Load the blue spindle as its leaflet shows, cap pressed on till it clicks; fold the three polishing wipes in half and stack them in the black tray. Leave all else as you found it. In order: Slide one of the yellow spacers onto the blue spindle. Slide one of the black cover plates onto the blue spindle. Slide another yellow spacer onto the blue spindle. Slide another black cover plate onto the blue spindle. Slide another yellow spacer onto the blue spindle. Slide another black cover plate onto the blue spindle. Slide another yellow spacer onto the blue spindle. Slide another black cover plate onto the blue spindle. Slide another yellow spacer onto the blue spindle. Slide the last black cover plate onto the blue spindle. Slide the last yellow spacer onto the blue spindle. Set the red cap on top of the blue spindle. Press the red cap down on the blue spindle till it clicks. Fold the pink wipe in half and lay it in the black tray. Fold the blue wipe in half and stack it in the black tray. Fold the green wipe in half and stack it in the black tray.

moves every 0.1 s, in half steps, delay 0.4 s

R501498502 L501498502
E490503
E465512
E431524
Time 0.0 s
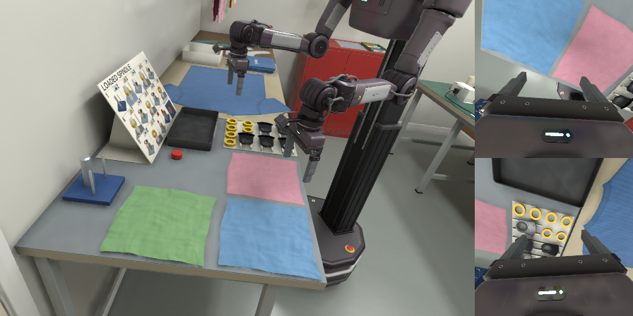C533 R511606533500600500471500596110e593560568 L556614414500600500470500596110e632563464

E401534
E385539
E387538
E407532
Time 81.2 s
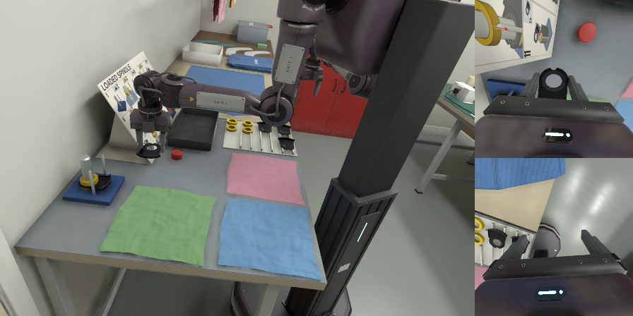C533 R596618573500600500591500541110e624573494 L447632445500600500600500506057e537577433

L479490468500464500500
L479488468498464501500
L481490470498464501500
L481488470500464500500
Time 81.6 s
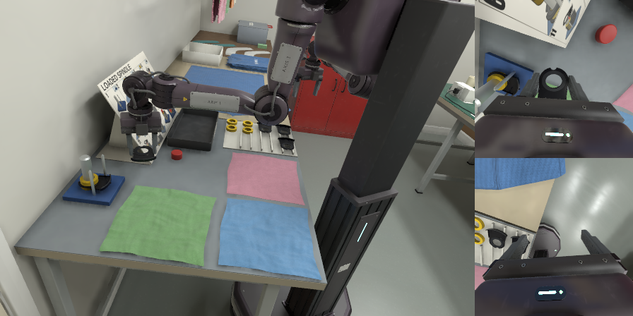C533 R596618573500600500591500541110e624573495 L442631438500600500594500533057e533577433

L479486471500464500500
L479488471500464500500
L479488471501464502500
L479486471501464502500
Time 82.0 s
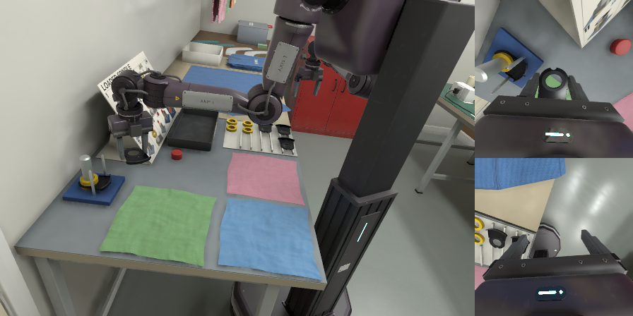C533 R596618573500600500591500541110e624573495 L437629431500600500581500558057e529576431

L479486471500464500500
L477488472500464500500
L473486473498464501500
L470488475498464501500
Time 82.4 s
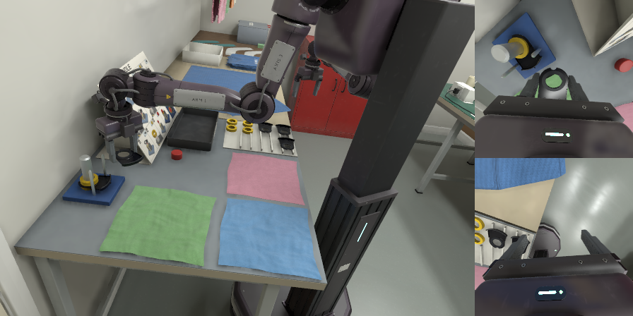C533 R596618573500600500591500541110e624573495 L432627425500600500562500579057e523575430

L462488478500464500500
L456490483500466500500
L450492489500470500500
L451494494500476500500
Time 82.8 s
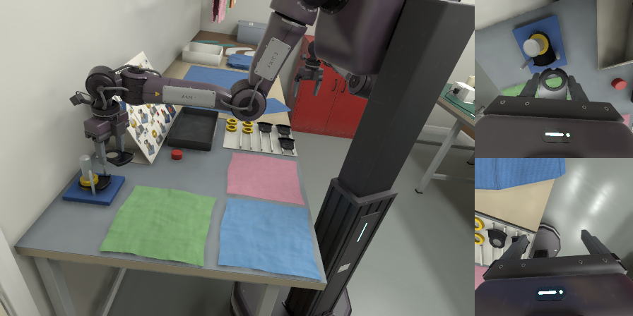C533 R596618573500600500591500541110e624573495 L426624419500600500537500593057e517574429

L460494496501482502500
L473494497500488503500
L489494498498494501500
L500496500
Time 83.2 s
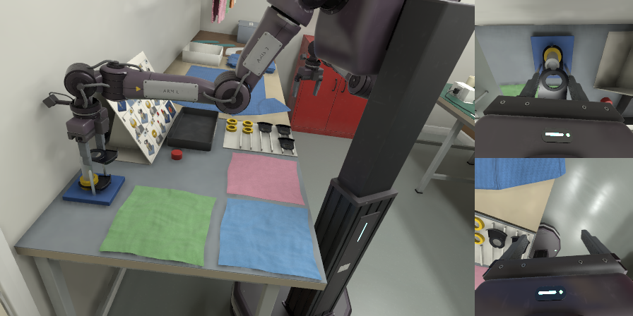C533 R596618573500600500591500541110e624573495 L415623416501600500513500599057e506569427

L503498500
hold
L502500499
L503506500
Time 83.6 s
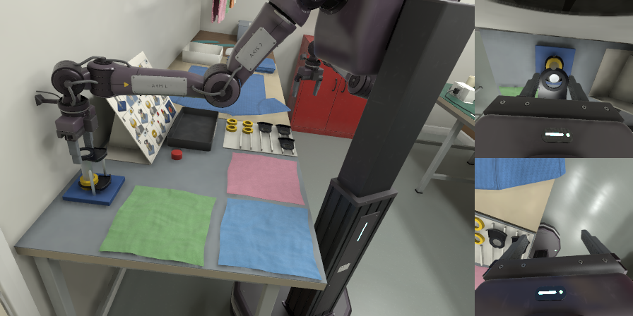C533 R596618573500600500591500541110e624573495 L410622415500600500505500600057e499565427

L503514500
L504518499
L504518499
L503520500e490494510
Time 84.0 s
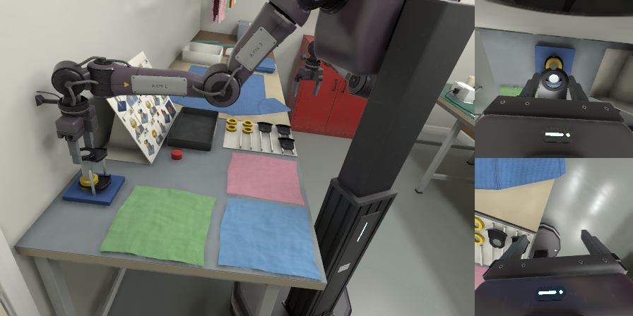C533 R596618573500600500591500541110e624573495 L410623415500600500505500600057e499565428

L503524500
L502530499500500500500
L503536498
L504540499
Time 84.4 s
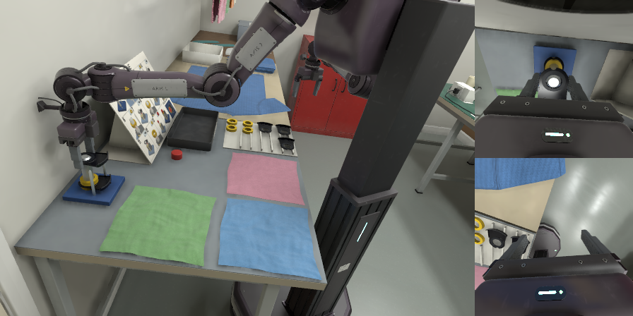C533 R596618573500600500591500541110e624573495 L410627415500600500505500600057e499565428

L503540500
L502536499
L502528499
L503514500
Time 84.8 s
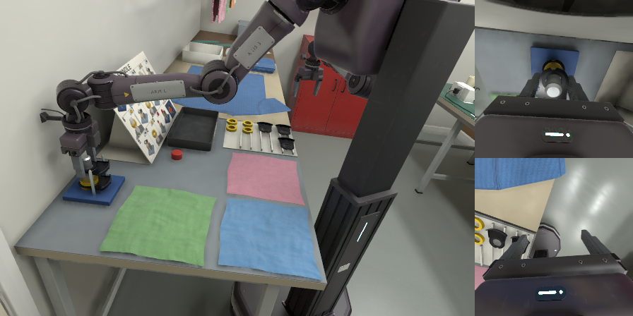C533 R596618573500600500591500541110e624573495 L410635416500600500505500600057e497564430

hold
L504498499
hold
hold
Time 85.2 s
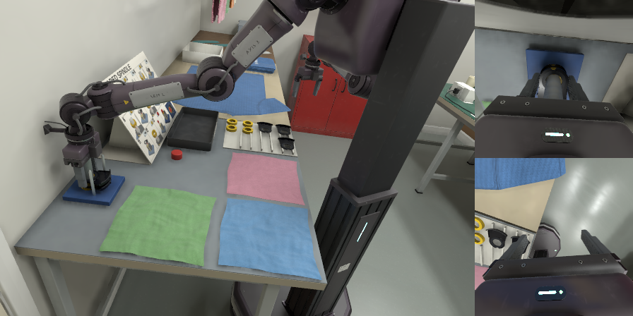C533 R596618573500600500591500541110e624573494 L410643416500600500505500600057e495562430

hold
L504496499
hold
L504496499
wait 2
L504498499500500500511
hold
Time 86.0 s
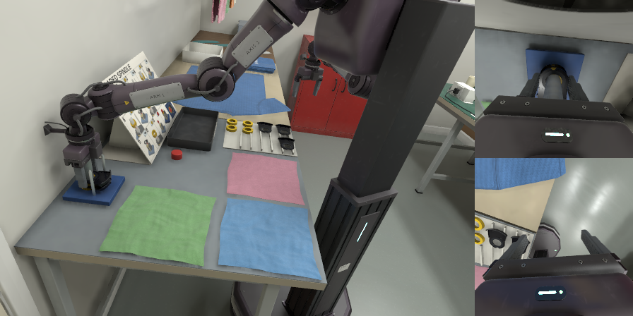C533 R596618573500600500591500541110e624573495 L410643416500600500505500600057e495563430

hold
hold
hold
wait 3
L503482500
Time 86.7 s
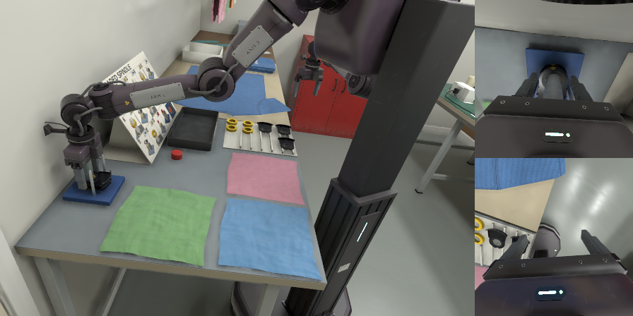C533 R596618573500600500591500541110e624573495 L410643416500600500505500600068e495563430

L503464500
L503448498
L504436499
L509430499
L520434500500502500500
L554462506500508500500
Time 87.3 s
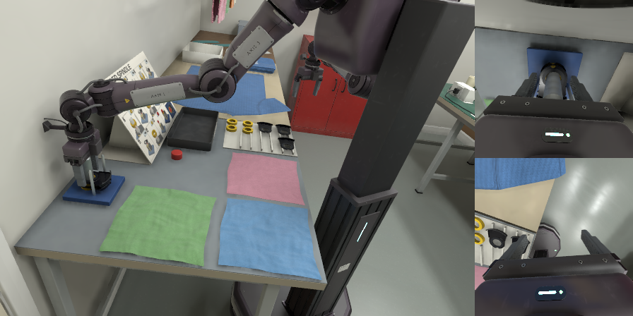C533 R596618573500600500591500541110e624573495 L410639416500600500505500600068e496564430

L585490515502514499500
L593512536502522499500
L584522555500528500500
L576528568500532500500
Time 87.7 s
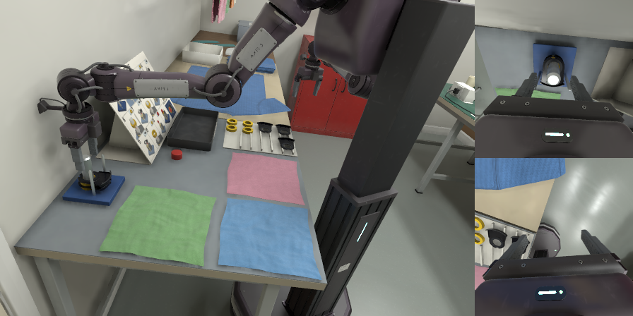C533 R596618573500600500591500541110e624573495 L412625416500600500506500600068e501566428

L568528574500534500500
L566524578500534500500
L563520580502532499500
L560516583502532499500
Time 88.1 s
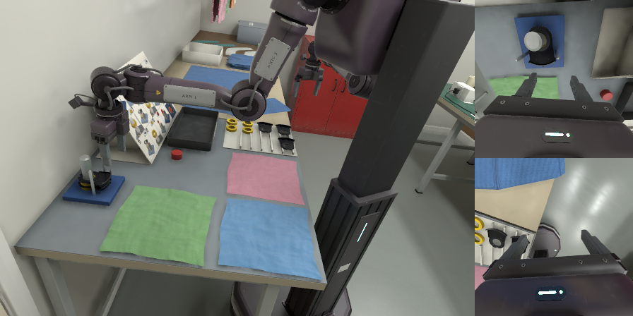C533 R596618573500600500591500541110e624573495 L430626423500600500522500598068e520575429

L559512585500530500500
L558510587500530500500
L554508589502530499500
L553506590500530500500
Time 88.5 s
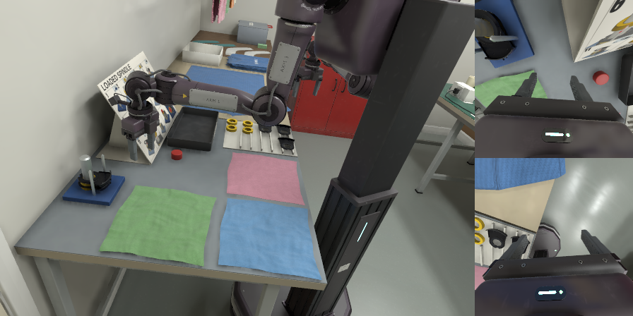C533 R596618573500600500591500541110e624573495 L444632441500600500546500589068e534577431

L553504590500528500490
L553502587502528499500
L554502589502530499500
L558502587501530502500
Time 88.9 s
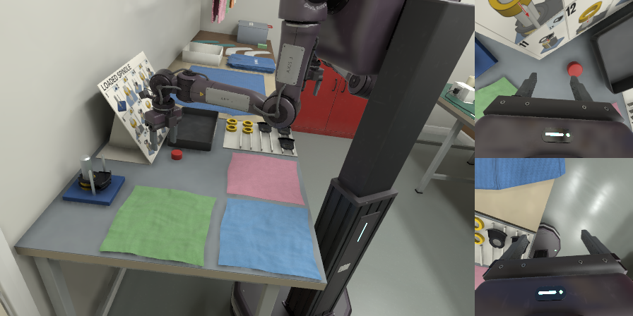C533 R596618573500600500591500541110e624573494 L457635460500600500566500575068e541577430

L560502583501528502500
L564502582502528499500
L567502582502530499500
L569504578500530500500
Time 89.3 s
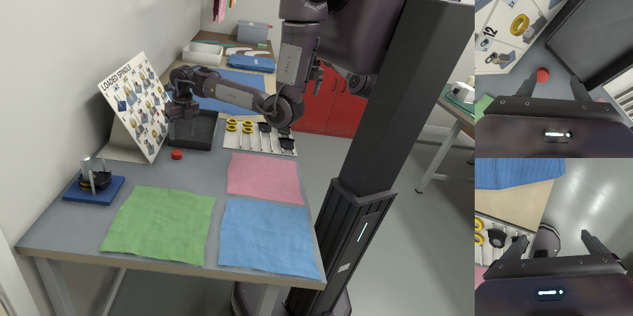C533 R596618573500600500591500541110e624573494 L469636481500600500581500559061e542577429

L569504576500530500500
L573502573502530499500
L576502571502530499500
L576502571502530499500
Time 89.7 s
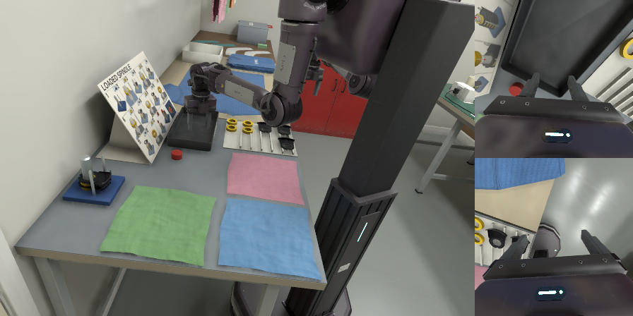C533 R596618573500600500591500541110e624573494 L482637500500600500592500539058e540577430

L574506568502528499500
L564514558500524500500
L549522544500520500500
L528532525502512499500
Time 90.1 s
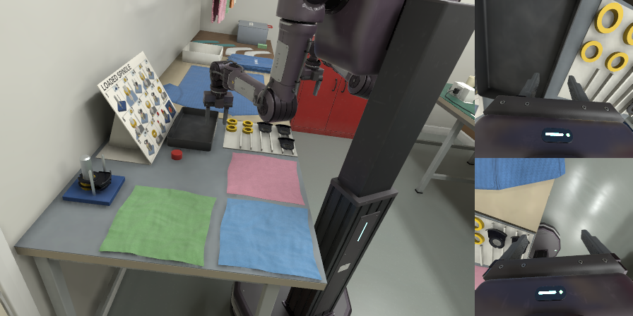C533 R596618573500600500591500541110e624573494 L498638517500600500599500517058e538577435

L513540508
L504538499
L499530498
L499518498
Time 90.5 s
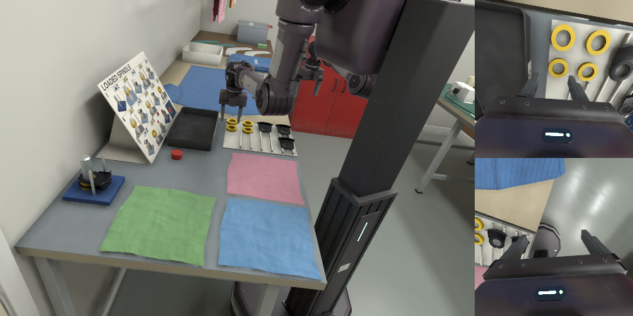C533 R596618573500600500591500541110e624573494 L512641530500600499600500497058e537576443

hold
hold
hold
hold
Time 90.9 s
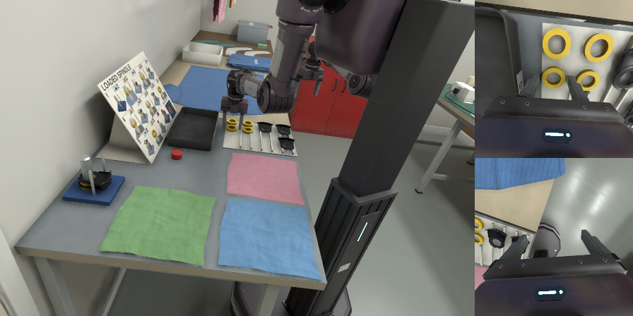C533 R596618573500600500591500541110e624573494 L514650531500600500600500496058e538576446

hold
L498498497
hold
L499500498
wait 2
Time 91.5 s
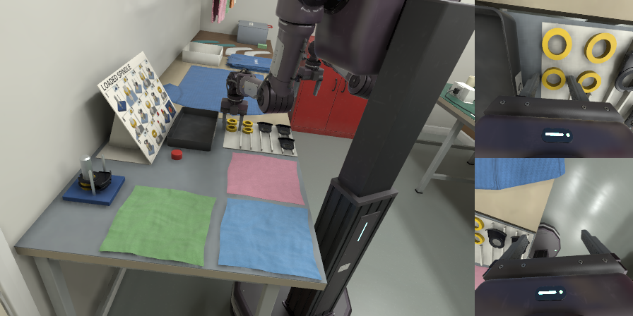C533 R596618573500600500591500541110e624573494 L514650531500600500600500496058e538576446

hold
L500498497500500500460
L500498497500500500460
L500498497501500502460
